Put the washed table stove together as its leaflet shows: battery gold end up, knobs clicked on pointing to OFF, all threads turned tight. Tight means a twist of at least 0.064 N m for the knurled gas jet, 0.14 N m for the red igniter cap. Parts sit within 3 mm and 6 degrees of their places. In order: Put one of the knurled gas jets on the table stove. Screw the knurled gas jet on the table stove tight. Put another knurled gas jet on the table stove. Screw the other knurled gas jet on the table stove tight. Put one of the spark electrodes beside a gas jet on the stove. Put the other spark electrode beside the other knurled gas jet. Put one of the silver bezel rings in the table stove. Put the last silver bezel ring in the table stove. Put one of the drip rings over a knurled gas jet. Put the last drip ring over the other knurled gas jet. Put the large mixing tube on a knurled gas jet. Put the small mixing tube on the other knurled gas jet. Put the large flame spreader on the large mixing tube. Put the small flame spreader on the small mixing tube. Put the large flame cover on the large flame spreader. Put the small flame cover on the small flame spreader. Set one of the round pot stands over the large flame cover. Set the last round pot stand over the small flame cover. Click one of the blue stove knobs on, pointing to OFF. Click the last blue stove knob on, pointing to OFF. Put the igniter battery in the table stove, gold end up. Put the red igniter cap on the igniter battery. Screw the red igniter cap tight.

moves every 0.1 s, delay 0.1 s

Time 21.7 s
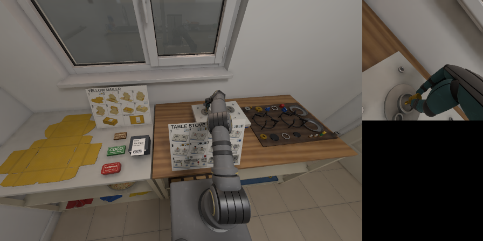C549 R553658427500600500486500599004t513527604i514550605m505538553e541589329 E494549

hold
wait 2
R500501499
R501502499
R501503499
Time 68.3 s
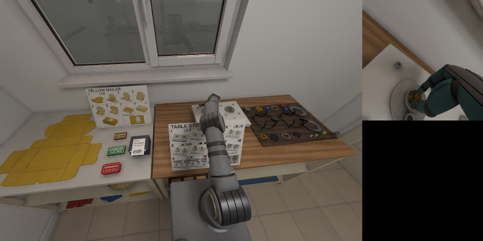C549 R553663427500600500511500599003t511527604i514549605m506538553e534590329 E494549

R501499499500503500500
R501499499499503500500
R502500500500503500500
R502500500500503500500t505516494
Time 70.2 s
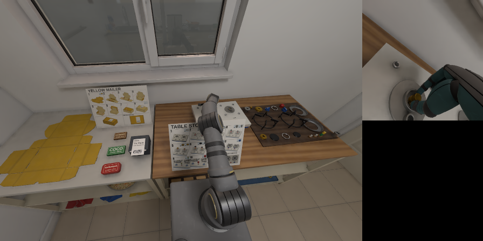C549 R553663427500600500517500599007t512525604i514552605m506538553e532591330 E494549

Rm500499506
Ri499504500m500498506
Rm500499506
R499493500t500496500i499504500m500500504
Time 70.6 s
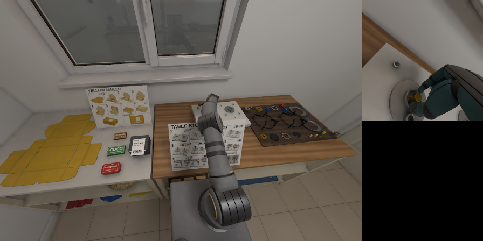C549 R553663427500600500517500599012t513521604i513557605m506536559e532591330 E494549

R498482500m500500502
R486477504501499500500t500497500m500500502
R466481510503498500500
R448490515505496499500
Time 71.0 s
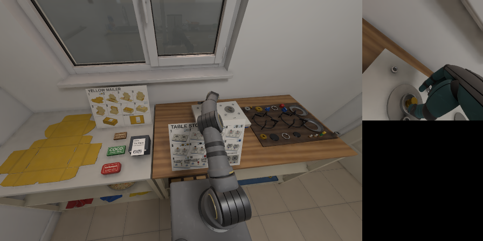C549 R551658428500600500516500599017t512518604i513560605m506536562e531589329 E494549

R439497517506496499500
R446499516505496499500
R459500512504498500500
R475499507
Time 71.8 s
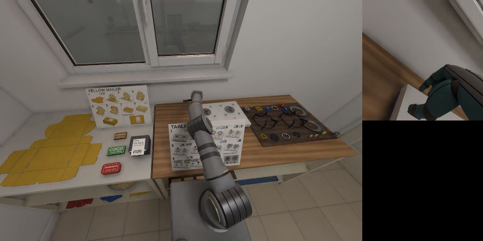C549 R527657435501600508512492599018t512518604i512560605m506536562e522595329 E494549

hold
B500498500
B500493500
B500485500
B500475500
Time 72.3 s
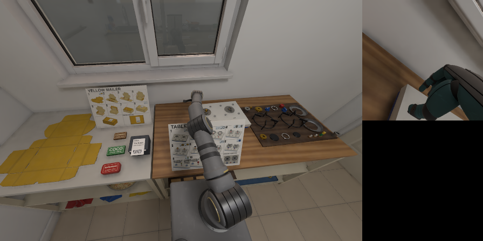C549 R527657435501600508511492599018t512518604i512560605m506536562e522595329 E494549

B500466500
B499459501
B499452501
B499445501
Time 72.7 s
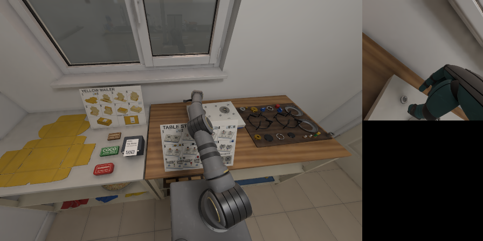C549 R527657435501600508511492599018t512518604i512560605m506536562e522595329 E494549

B500438500
B499433501
B499429501
B499426501
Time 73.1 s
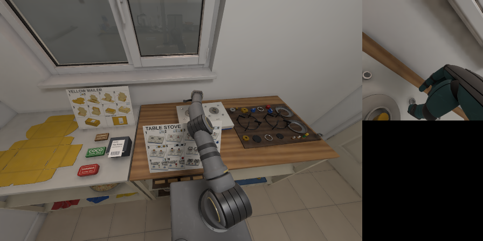C549 R527657435501600508511492599018t512518604i512560605m506536562e526595329 E494549

B499424501
B499423501
B499422501
B500423501
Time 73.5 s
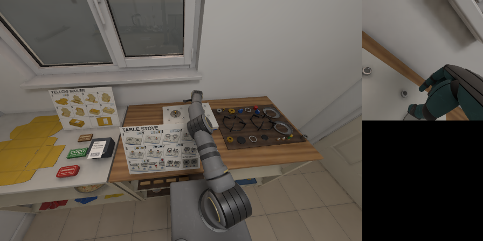C549 R527657435501600508511492599018t512518604i512560605m506536562e522595329 E494549

B500425501
B499428500
B499432500
B499436501
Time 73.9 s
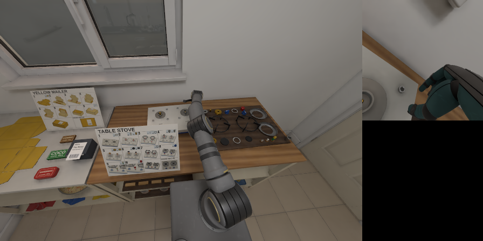C549 R527657435501600508511492599018t512518604i512560605m506536562e525595329 E494549

B500442501
R500500500 B499448501
B499456500
B499463500
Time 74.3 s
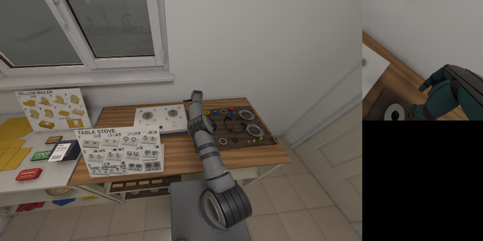C549 R527657435501600508511492599018t512518604i512560605m506536562e524595329 E494549

B500472500
B500480501
B500489500
hold
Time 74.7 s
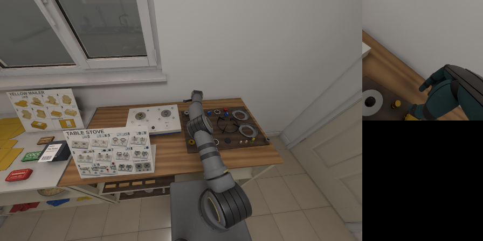C549 R527657435501600508511492599018t512518604i512560605m506536562e521595328 E494549

hold
hold
R500504503502500500500
R501509506504500500500
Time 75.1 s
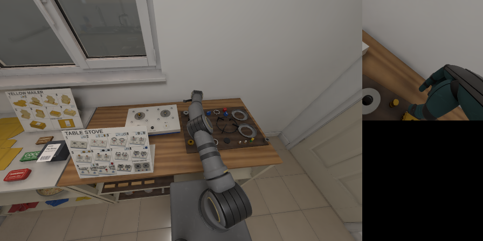C549 R527657435501600508511492599018t512518604i512560605m506536562e522595329 E494549

R500512507505500499500
R500511507505500499500
hold
hold
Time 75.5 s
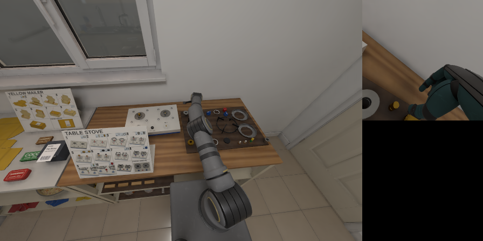C549 R527660437502599512511488599018t512518604i512560605m506536562e522597329 E494549

R500500500501500500500
hold
R500500500
R501502500
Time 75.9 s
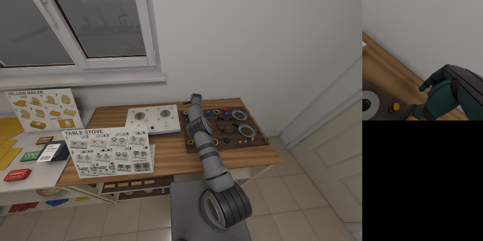C549 R527661438502599515511485598018t512518604i512560605m506536562e522598329 E494549

R499511501
R497523501
R496534501
R498539500
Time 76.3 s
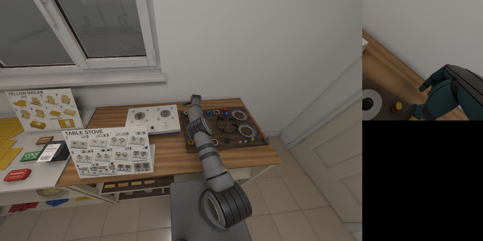C549 R527663438502599515511485598018t512518604i512560605m506536562e522600330 E494549

R499534500
R500525500
R500513500
hold
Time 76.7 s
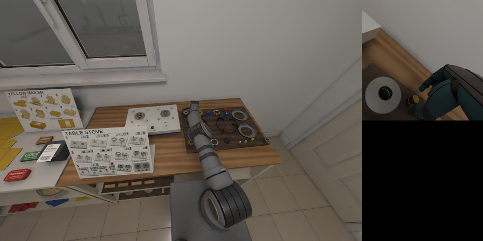C549 R526675438502599514511485598018t512518604i512560605m506536562e523609331 E494549

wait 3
R501499500
Rt500503500i500498500
Rt500505500i500496500
R501500500t500505500i500496500
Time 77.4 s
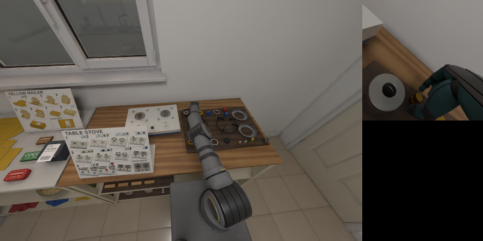C549 R526677438502599515511485598017t512518604i512560605m506536562e524610331 E494549

Rt500505500i500496500
Rt500504500i500496500
Rt500504500i500496500
Rt500503500i500495500
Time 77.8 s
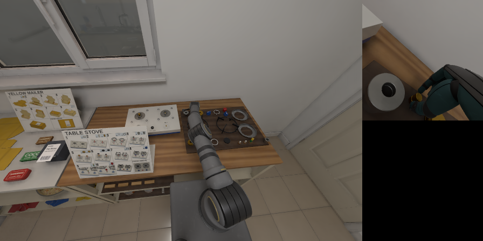C549 R526677438502599515511485598009t513524604i513555605m506536562e524610331 E494549

Rt500504500i500495500
Rt500504500i501495500
Rt500501499i500498499
Rt501505498i501494498m500501499
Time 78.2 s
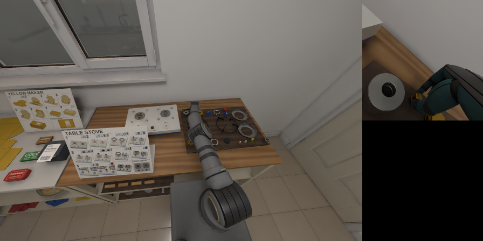C549 R526677438502599515511485598004t513527605i513552606m506536562e524610331 E494549

Rt501509497i502491497m500500497
Rt501511497i502490497
Rm500500497
Rm500500497
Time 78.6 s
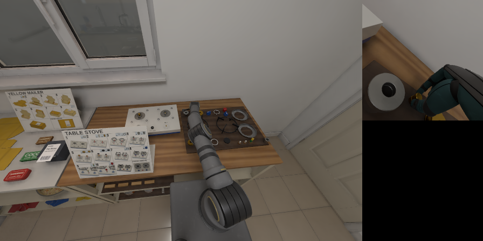C549 R526677438502599515511485598003t513528604i514550605m506536560e524610331 E494549

hold
Rm500500497
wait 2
R501490500m500500498
R500478500
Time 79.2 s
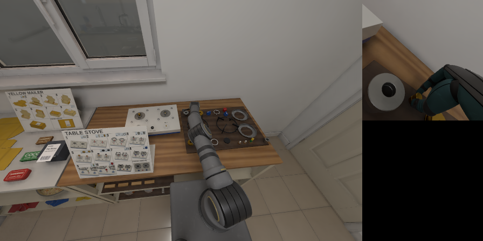C549 R526677438502599515511485598003t513528604i514551605m506536556e524610331 E494549

R500461499
R499450496500499501500m500501498
R498450491500496500500
R495458486500492500500
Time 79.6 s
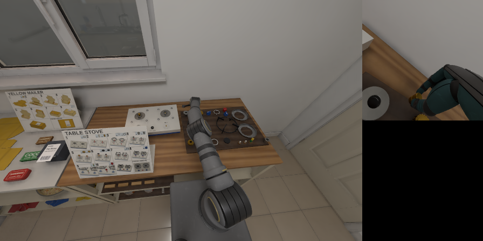C549 R526665438501599515510485598003t513528604i514551605m506537554e522602330 E494549

R493473484500487500500
R494484484500482500500
R494491485500480500500
R494493485500479500500
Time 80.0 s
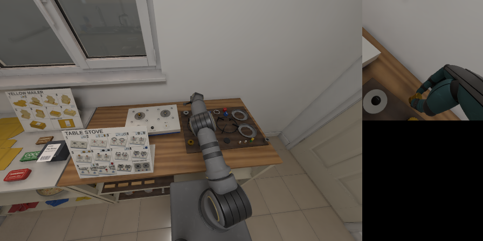C549 R523656433499599515495485599004t513528604i514551605m506538553e524587327 E494549

R493495485500480500500
R494496485499481500500e524487497
R495497488499485501500e517492498
R497498491500489501500t502510497
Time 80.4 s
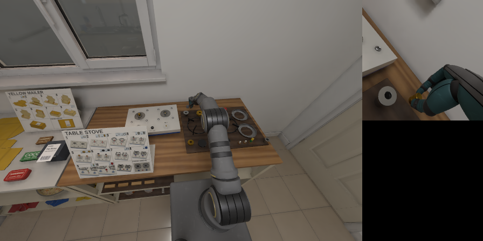C549 R521654428496599515472485595004t513528604i514551605m506538553e533580325 E494549

R498499495
hold
hold
hold
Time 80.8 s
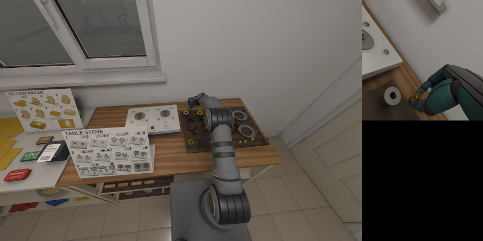C549 R520654426495599515466484593004t513528604i514551605m506538553e536578325 E494549

hold
hold
R502500500
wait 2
R501500500
hold
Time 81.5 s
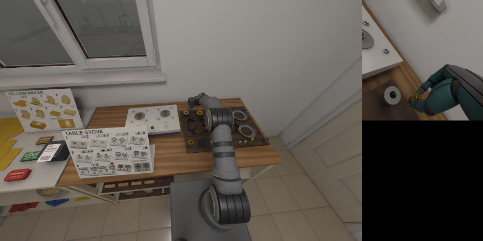C549 R520654426495599515466484593004t513528604i514551605m506538553e536578325 E494549

hold
B500503500
B500513500
B501528501
B502544501
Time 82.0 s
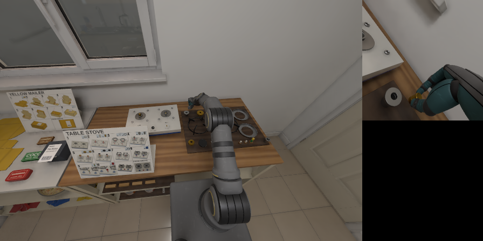C549 R520654426494599515466484593004t513528604i514550605m506538553e536579325 E494549

B502555501
B502562501
B502564502
B502562502
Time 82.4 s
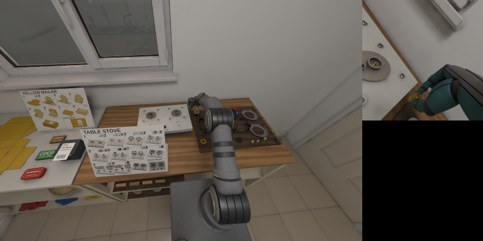C549 R520654426494599515466484593004t513528604i514551605m506538553e540578325 E494549

B502555501
B501544501
B501529501
B500513500
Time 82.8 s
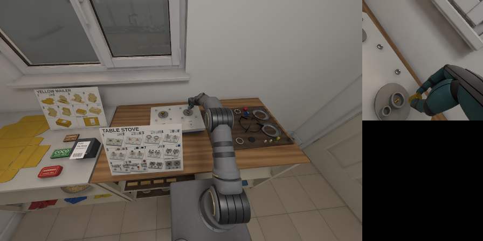C549 R521654426495599515466484593004t513528604i514551605m506538553e537578325 E494549

hold
hold
hold
hold
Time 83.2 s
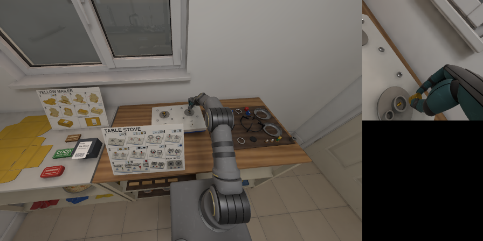C549 R520654426494599515466484593004t513528604i514551605m506538553e536579325 E494549

hold
hold
R499505500
R498511500
R498515501
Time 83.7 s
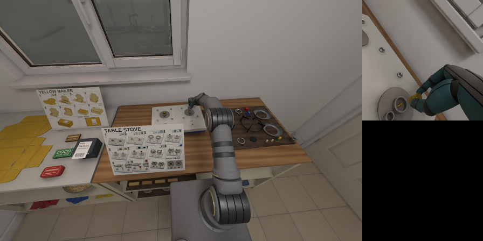C549 R520654426495599515466484593004t513528604i514551605m506538553e536579325 E494549

R499513501
R500508501
R500504500
hold
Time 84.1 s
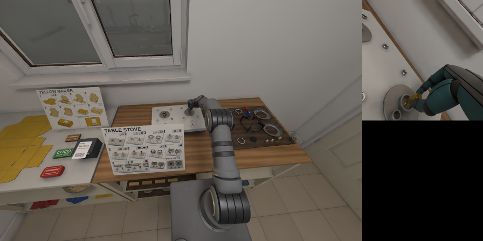C549 R519659426495599515466484593004t513528604i514551605m506538553e537581326 E494549

hold
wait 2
R499499500
hold
R499498500t503510497
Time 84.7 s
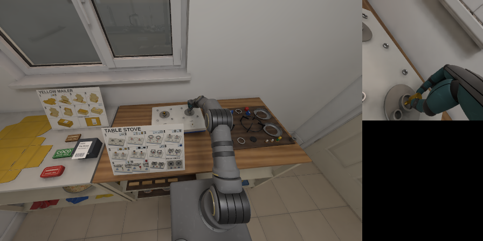C549 R519660426494599515466484593004t513528604i514551605m506538553e537581326 E494549

hold
hold
hold
hold
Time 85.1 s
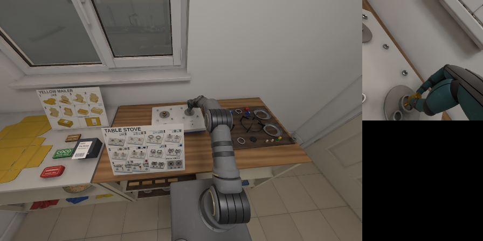C549 R519659426495599515466484593004t515528604i514550605m506538553e537581326 E494549

R501501500
R501502500
R502503500t500510497
R501503500
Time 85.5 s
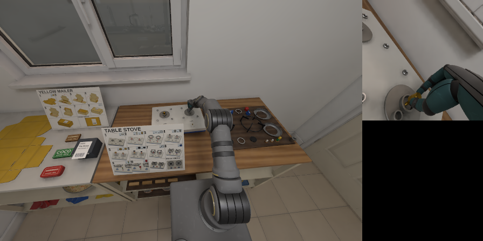C549 R519660426495599515466484593004t515528604i514550605m506538553e537581326 E494549

R501504500
R500505500
R500505500
R501505500
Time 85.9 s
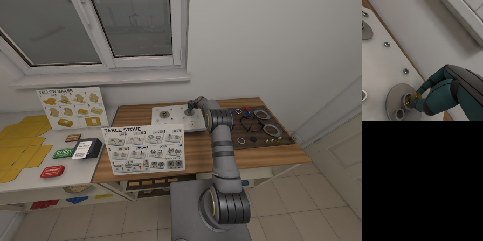C549 R519661426495599515466484593004t515528604i514550605m506538553e537582327 E494549

R501504500
R501505500
R500499500t499510497
hold
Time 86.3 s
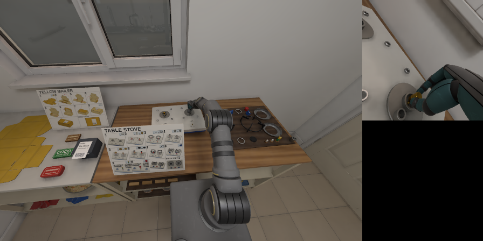C549 R519662427494599515466484593003t515528604i514551605m506538553e537583327 E494549

R501499500
hold
hold
hold
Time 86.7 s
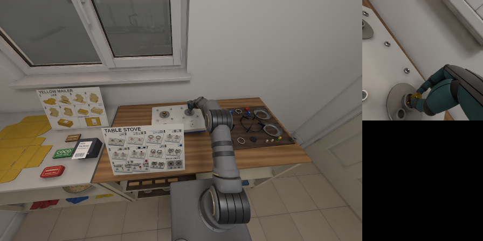C549 R519662426495599515466484593003t514528604i514551605m506538553e537583327 E494549

R501497500
R501494500
R500492500
R500492500
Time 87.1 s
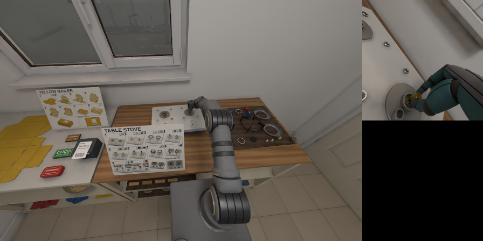C549 R519661426495599515466484593004t514528604i514551605m506538553e537582327 E494549

hold
hold
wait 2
R500499499500500499500
R500500498501500497500
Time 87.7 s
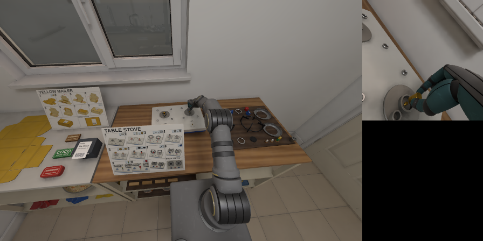C549 R519659426495599515466484593004t514528604i514551605m506537553e537581326 E494549

R499502498502500496500
R500504499
R500505499
R501505500
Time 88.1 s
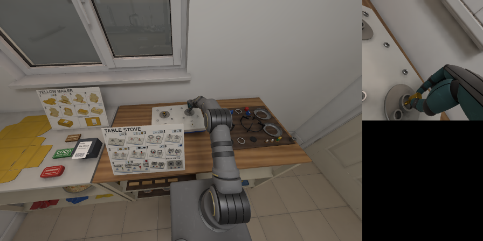C549 R519660426498599516465484592004t514528604i514551605m506538553e536581326 E494549

R501505500
R501505500
R500505500
R500504500
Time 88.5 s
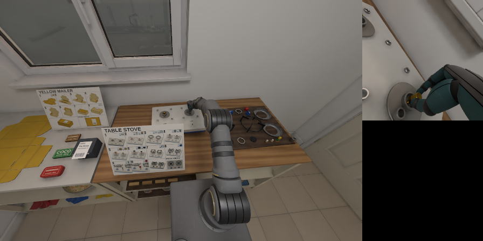C549 R519661426498599516465484592004t514528604i514551605m506538553e536582327 E494549

R500504500
hold
hold
hold
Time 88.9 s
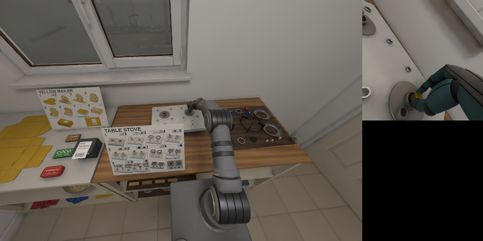C549 R519663426498599516465484592003t514528604i514551605m506537553e537583327 E494549

Rt500505499i501495499
Rt500499500i500499500
Ri500501500
Rt500498500i500501500
Rt500498500i500502500
hold
Rt500498500
hold
R501500500499500500500t500497500
R501500501496500499500
R501500501493500499500
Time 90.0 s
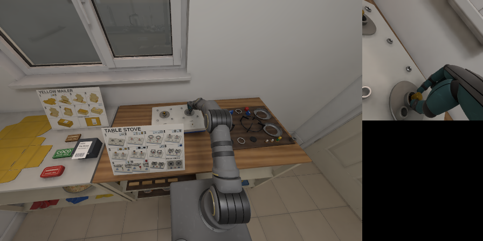C549 R519663426498599516465484592007t514526604i514554606m506537553e537583327 E494549

R500499502489500499500m500500502
R500499502488500499500m500500505
R500499502490500499500t499500501i499501500m500498506
R500499501494500499500m499499506
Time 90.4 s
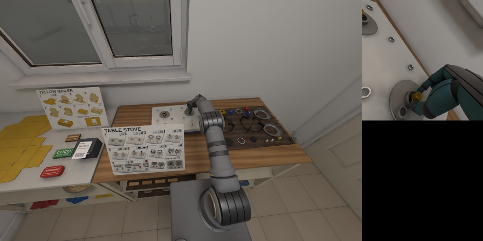C549 R519663426499600506465495594009t514524604i514554606m506537555e532587328 E494549

Rm499500504
R500499500m500501503
Rm500500502
Rm500500502
hold
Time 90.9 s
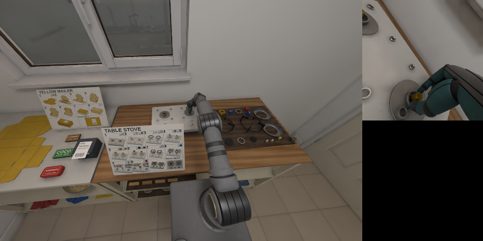C549 R519663426500600500465500594009t513524605i513555606m505536562e530589329 E494549

Rt500507500i501493500
hold
Ri501493499
Rt500504499
Rt501508497i501492497m500500499
Rt501512496i501488496m500500497
Rt501513496i502487496
